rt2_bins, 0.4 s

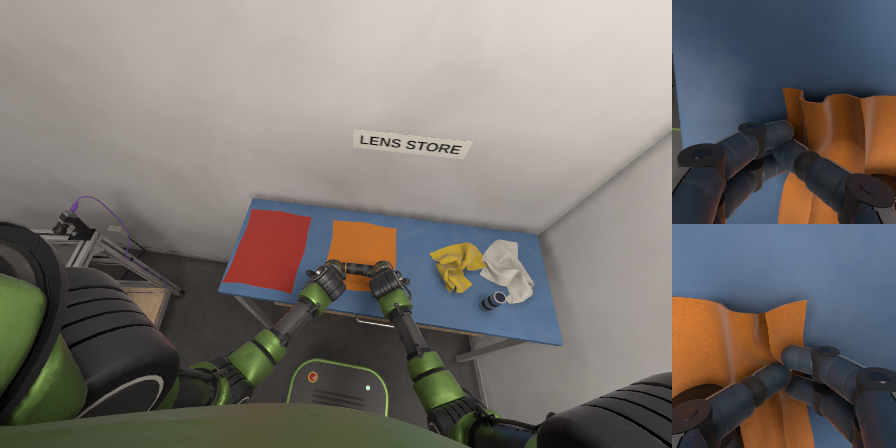R 438 -78 856, 0 1 -100, -100 -1 0, 0, tips 0 -5 143, 12 7 145, -12 7 145. L 416 75 856, 0 0 -100, 100 1 0, 0, tips 0 1 144, 12 -3 146, -12 -3 146. Base. Camera 99 11 1818, 51 9 -86, 17 -99 0

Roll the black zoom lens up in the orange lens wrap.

0 128 128 128 128 128 128 255 128 128 128 128 128 128 128 128 128 127 128 132 128 128 128 255 128 128 128 128 128 128 128 128 128 128 128 128
